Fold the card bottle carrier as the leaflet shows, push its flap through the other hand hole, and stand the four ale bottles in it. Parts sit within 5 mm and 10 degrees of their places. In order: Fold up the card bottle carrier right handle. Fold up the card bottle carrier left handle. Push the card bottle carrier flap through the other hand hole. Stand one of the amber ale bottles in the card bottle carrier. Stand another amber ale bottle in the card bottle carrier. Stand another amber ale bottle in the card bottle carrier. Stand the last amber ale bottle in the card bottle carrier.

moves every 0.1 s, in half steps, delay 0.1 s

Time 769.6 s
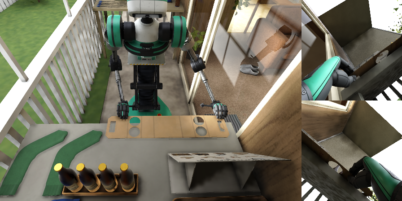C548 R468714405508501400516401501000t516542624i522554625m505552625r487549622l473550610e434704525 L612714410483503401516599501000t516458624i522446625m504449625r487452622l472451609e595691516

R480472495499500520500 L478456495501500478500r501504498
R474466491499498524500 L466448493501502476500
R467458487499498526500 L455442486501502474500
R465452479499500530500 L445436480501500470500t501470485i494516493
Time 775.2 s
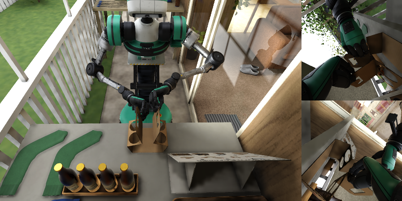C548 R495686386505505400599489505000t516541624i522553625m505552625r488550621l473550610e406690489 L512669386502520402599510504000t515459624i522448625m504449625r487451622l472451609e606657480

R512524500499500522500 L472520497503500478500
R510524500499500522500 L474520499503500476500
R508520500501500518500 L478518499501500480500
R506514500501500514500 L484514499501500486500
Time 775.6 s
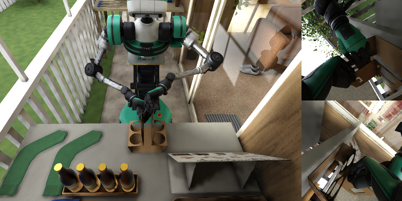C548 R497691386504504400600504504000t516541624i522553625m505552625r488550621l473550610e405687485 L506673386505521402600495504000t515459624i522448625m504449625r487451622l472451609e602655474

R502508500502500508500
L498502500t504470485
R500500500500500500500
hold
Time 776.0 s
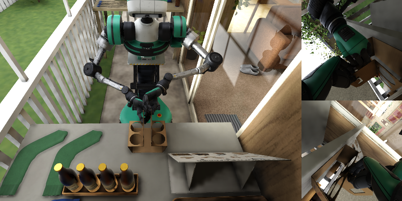C548 R498692386504505400599510504000t516541624i522553625m505552625r488550621l473550610e405685483 L505675386506521402599490504000t515459624i522448625m504449625r487451622l472451609e601654472

hold
R502498502500496498500t502517493i498491496m500496498r500497498
R502498502502492494500t500503499i500498500m500499500r500499500
R502500502502488490500t500499500i500501500m500501500r500501500l500501500
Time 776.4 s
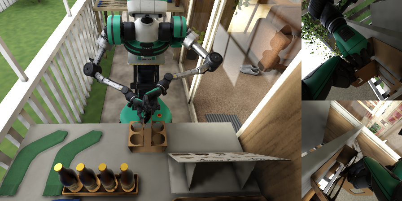C548 R498692386505505400599509506000t516541624i521553625m505552625r488550621l473550610e404685483 L505675386506521402599490504000t515460624i522448625m504449625r487451622l472451609e601654472

R502500502502484488500i501500500
R502500502502478488500i500501499r500501500l500502500
R500498502502470490500l500501500
R498498504502462492500t501498499i500505500m500505500r500504500l500505500
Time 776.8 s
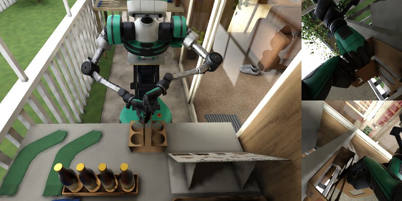C548 R499692386519506402598501519001t515538624i522554625m505553625r488551622l473552610e401682482 L505675386506521402599491504000t515460624i522448625m504449625r487451622l472451609e601654472

R494498504500454492500i500503500r500505500l500505500
R492498502498450494500t500492500i500508501m500510501r500510500l500510500
R492498502498450494500t500495500i499503501m500504500r500507500
R496498502500458496500t500490500i499508501m499508500r500508500l499511500 Lt505470485r502506497
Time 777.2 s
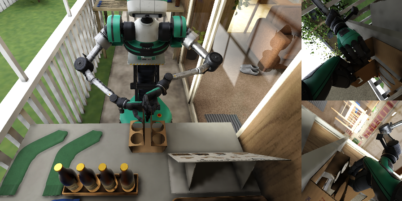C548 R499692388548504413587497548013t515532624i522560625m505560625r488559622l473560610e395671475 L505675386506521402599491504000t515459624i522448625m504449625r487451622l472451609e601654472

R498500502500468496500t501495500i499503500m499503500r500504500l500506500
R504500502500482494500t501490500i500507500m499507500r500508500l500508500
R510500504500492494500t501495500i500503500m500503500r500504500l500503500
R512500504500500494500t501491500i500506500m500507500r500507500l500506500
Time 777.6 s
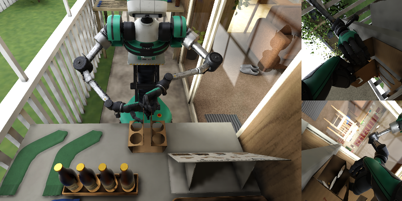C548 R500692389564502423576494564029t514523624i521567625m504567625r488567622l473569610e397667470 L505675385506521402599491504000t515459624i522448625m504449625r488451622l472451609e601654472

R512500504500504494500t502495500m500504500r500504500
R512500502500508494500t502493500i500506500m500506500r500506500l500506500
R512498502500512496500
R512500502502514496500t502495500i500505500m500505500r500505500l500505500
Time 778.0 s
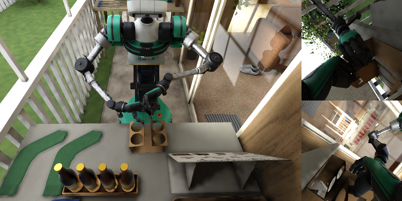C548 R502692389562500421578491561043t515515624i521573625m504573625r488573622l473575610e398669471 L505675385506521402599491504000t515459624i522448625m504449625r488451622l472451609e601654472

R512500502502514496500i500504500m500504500r500504500l500504500
R510500502502512498500t502497500i500504500m500504500r500504500l500504500
R508500502502508498500t502499500i500502500m500502500r500502500
Rt502501500
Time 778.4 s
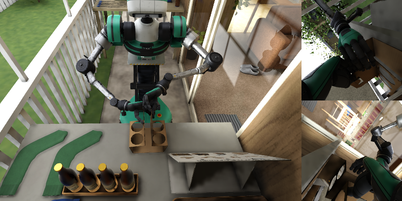C548 R504692390554500416583489554053t515510624i521578625m504578625r487578622l472580610e399673474 L505675385506521402599491504000t515459624i522448625m504449625r488451622l472451609e601654472

R502500502t502503501
Rt502504501
Rt502505501
Rt502505500
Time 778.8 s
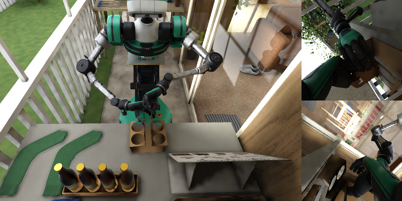C548 R504692390554500416584488553052t515512625i521578625m504578625r487579622l472581610e399673474 L505675386506521402599491504000t515459624i522448625m504449625r488451622l472451609e601654472

Rt501505500
Rt501505500
hold
R502500500500502500500t501504500 L498500500500498500500
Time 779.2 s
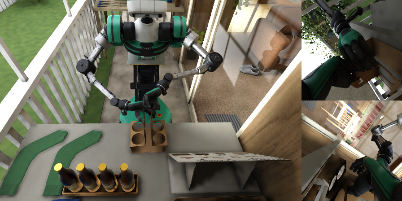C548 R504692390554500416584488553049t515514625i521578625m504578625r487579622l472581610e399673474 L505675386506521402599491504000t515459624i522448625m504449625r488451622l472451609e601654472

R502500500500504500500 L496500498500498502500
R504498498502508500500t501504500 L494498498500498504500
R504498498502514500500 L494498498500496506500
R508500496504524498500 L494498500
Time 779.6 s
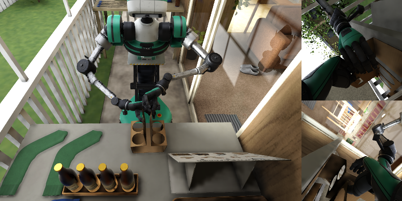C548 R504691389550501414586488550047t515516625i521578625m504578625r487579622l472581610e399674475 L504674385507521402600492505000t515459624i522448625m504449625r488451622l472451609e600655471

R512502494506534498500t502502499
R514500495506542498500 L498498500t506470485m501509495r501505498e500494498
R512500494506544498500t501502500i500499500r500498500l500499499 L500498500500500502500
R506502494506538498500t501501500m500498500r500499500l500498499
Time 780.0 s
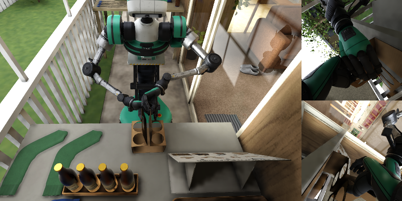C548 R506691388529504404595485528046t515517624i521578625m504578625r487579622l472581610e404683481 L504674385508521402600493506000t516460624i522448625m504449625r488451622l472451609e599655471

R498504494506528500500t501499500i500497500m500497500r500497500l500499500
R492504494t501503500m500499500r500497500l500497500
R490506494t501510499i500495499m500498499r500495500l500494500
R488504494t502521496i500490498m500496499r500496500
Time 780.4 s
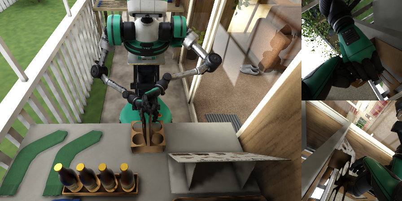C548 R504692386513507401598485512040t514520624i521574625m504576625r488574622l473576609e413693489 L504674385507521402600494506000t516460624i522448625m504449625r488451622l472451609e599655471

R488504494502500498500t502520496i500490498m500495499r500496500l500496500 Lt503478491i498510496m501506497r500503498
R490502494504500500500t503522494i499489498m500494499 Lt501493498i499503499m500502499r500501500
R494502494t502512496i499495499 Lt500501500i500499500m500499500r500499500l500499500
R496502496506500502500t502509496i500497499 Lt500501500i501499500m500498500r500498500l500498500
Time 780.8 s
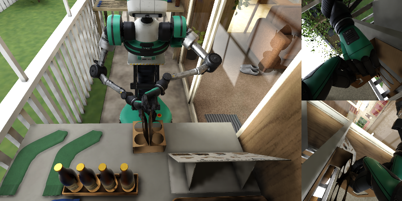C548 R503692385513508401598485512012t515540620i521563623m504570624r488571622l473573609e412692488 L504674385507521402600494506000t516461625i521447625m504449625r488451622l472451609e599655471

R498502498508498502500t501502499 Lt500501500i501498500m500498500r500498500l500497500
R500500498508498504500t501496502i500502501m500501501l500498500 Lt500502500i500498500m500497500r500497500l500497500
R500500498508500506500m500501500 Lt500506500i500494500m500492500r500492500l500494500
R500502498504500508500t501500501i500497500m500495500r500498500l500499500 L500500498504500504500t500505500i499494500m500491500r500490500l500492500
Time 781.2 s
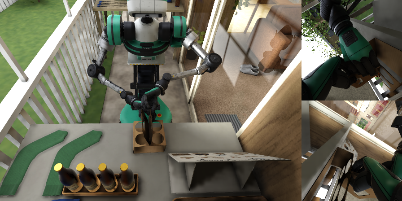C548 R503693384514513402598486512010t515541619i521563623m504569624r488570622l473572609e409689485 L504674385507521402600494506003t515463625i522444625m504446625r488448622l472447609e599655471

R498502498502500510500t501500501i500497500m500495500r500493500l500499500 L500500494506500510500m500491500l500491500
R500502498500500510500t501502500i500496500r500493500 L500500492507500514500l500493500
R500500498500500508500t501499501i500498500 L500500490511500516500
R500502500500500506500t501502500i500496500m500498500r500497500l500499500 L498498488513500519500
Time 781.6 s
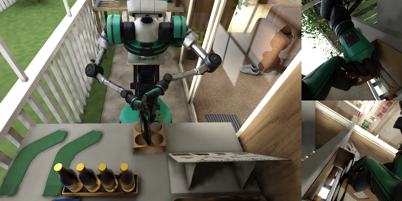C548 R502693384512515402599493511008t515540621i520562624m504565624r488564622l473571609e407686482 L503675384506526403600501506015t515467625i521438625m504437625r488439622l472438609e599656471

Rr500497500 L501496484515502521500
Rm500498500r500497500 L501496482521504525500i500501500m499501500
R500500500 L503492476525504527500
Rt501502499r500498499 L503490474527506527500m500502500r500501499
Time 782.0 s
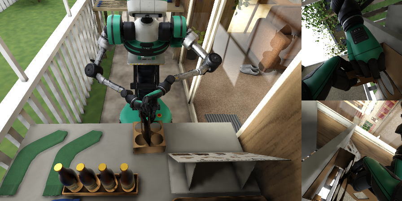C548 R502694384512515402599495511006t516540621i520560624m504563624r487561622l473570609e407686482 L503674381498540409598518506014t515467625i521439625m503437625r488438622l472437609e600654470

Rt501503499i500498499m500499500r500497499 L501490472527506527500
Rt501505499i500496499m500498500 L503490472525508527500m500502500
Rr500498499l500499500 L503492474523508525500m500501500
Rt501506499i500496499m500498500 L505492474523510525500
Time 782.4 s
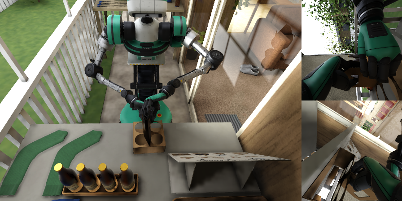C548 R502693384512515402599495511004t515541621i520559624m504561624r487561622l473570609e407686482 L503673376485554417594534505013t515467625i521440625m504439625r488438621l472437609e599646468

Rt501507498i500495499m500498500 L503492474523510525500r499502500
Rt501501500i500498500m500499500r500499500 L503492474521510525500
Rt501499501i501499500 L505492478521510525500
Rt501497501i501500500 L507494482517510521500
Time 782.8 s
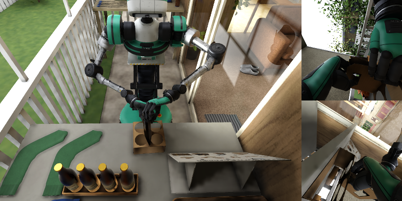C548 R502693384512515402599495511004t515541622i520559625m504561625r487562622l473569609e407686482 L503672372471561427588548505013t515467625i521440625m504439625r487439622l472437609e598635464

L506494488514508513500i500499501r501501500
Ri500501500 L502500496508504506500
Rt500498501
Rt501498501m500500501
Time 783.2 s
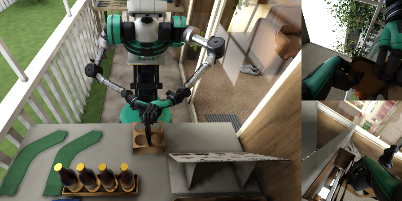C548 R502694384512515402599495511006t515538623i521559625m504560624r487561622l473569609e407686482 L504671370462564433584555505013t515467625i521439626m504439625r487439622l472437609e594624462

Rt500497501
hold
Rt500497501i500501501r500501500
Li500500499
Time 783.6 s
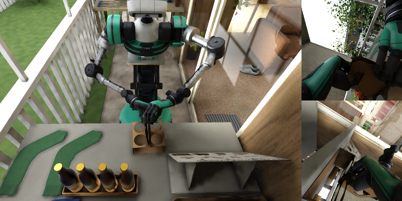C548 R502694384512515402599495511010t515535624i521560625m504561626r487561622l473569609e407686482 L504672370463564433584555506013t515467625i521439626m504439625r487439622l472437609e594625462

hold
Rt501501500i500499500r500499500 Lr500501499
hold
L502500500502500502500
L504502500502500508500
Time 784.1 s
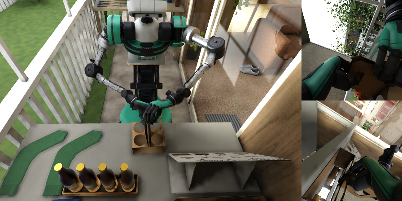C548 R502694384512515402599495511011t514534624i521560626m504561626r487561622l473569609e407686482 L504672370463564433584555506013t515467625i521439625m504439625r487439621l472437609e594625462

L508502500501498516500
Rt501499500i500501500 L512504500501498522500
L512504498501500526500r501502500
L508502498501500528500
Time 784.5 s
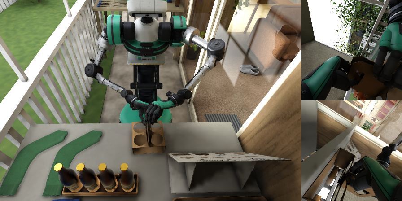C548 R502694384512515402599495511011t514534624i521560625m504561626r487562622l473569609e407686482 L505672370456560434577564507013t515467625i521439625m504439625r487439621l472437609e596631463

L504502498501502530500
Rr500500499 L504500500499502532500
Rm500501500 L502500500499502534500
L502500498497502534500i500500501
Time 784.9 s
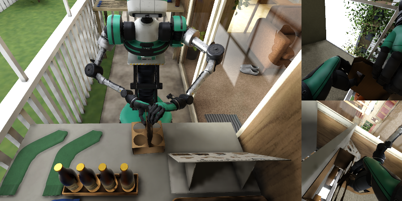C548 R502694384512515402599495511013t514533624i521561626m504560626r487562622l473569609e407686482 L506672370445552434564577506013t515467625i521440625m504439625r488439622l472437609e596637463

L500502498497502534500
L498502498497502534500
Rr500501500 L498504500497502534500r499501499e480534493
L498502498497502534500t500498499m500502499
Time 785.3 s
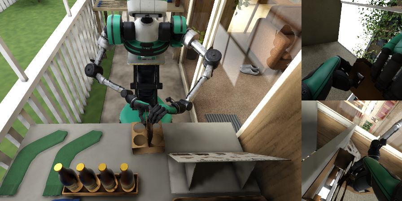C548 R502693384512515402599495511013t514533624i521561626m504561626r487562621l473569609e407686482 L505671370434536435545589504014t515468625i521440626m504438626r488439622l472437609e594645463

L498504498499500534500
L496502498499500534500
L496504500497500532500m500503499
L496502500497500532500t502497500m501504499
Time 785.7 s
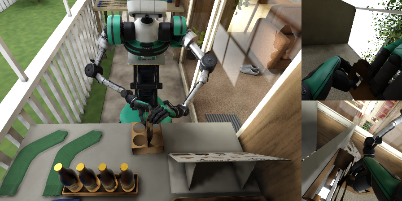C548 R502693384512515402599495511013t514533624i521561625m504561626r487563621l473569609e407686481 L505671370427519435523597503015t513468624i521440626m504437626r487438621l472437609e590652462

L496502500497500528500t503497500r501502500
L494502500497500524500m500505498
L496502500497500516500
Lt503496500
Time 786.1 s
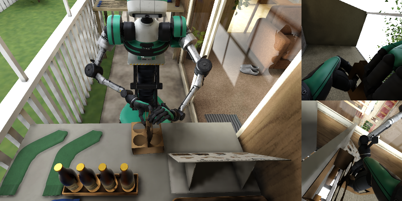C548 R502694384512515402599495511013t514533624i521561625m504561626r487563621l473569609e407686481 L504671370424503435504600500015t514468625i521440626m505438626r487439622l472437609e584659461

L500500500500500504500t503496499
Lm500505497
Lt503496499
Lm500505497
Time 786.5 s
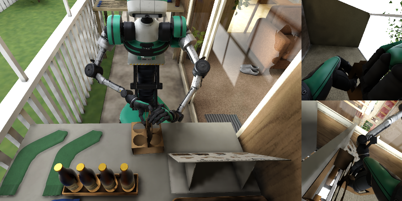C548 R502694384512515402599495511013t514533624i521561626m504561626r487563621l473569609e407686481 L504671370424500435500600500014t515468625i521440626m504438626r488439622l472437609e582660461

Lt502495499m500505498
hold
Rt501500500r500499500l500494500
Li500499499m500506497
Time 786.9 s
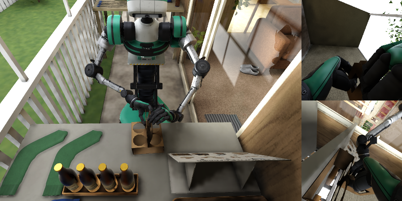C548 R502694384512515402599495511013t514533624i521561626m504561626r487563621l473569609e407686481 L504671369424500435500600500013t516467625i521440626m504439625r488439621l472437609e582661461

Rt501501500i500499500m500499500r501500500l500498500
Rt501503499i500498499r500497500l500497500
R502500500t501507498i500496499m500498499r500495500l500495500 L498498500
Rt502512497i500494499m500497499r500493500l500492500 L498496500t501495499i500500501
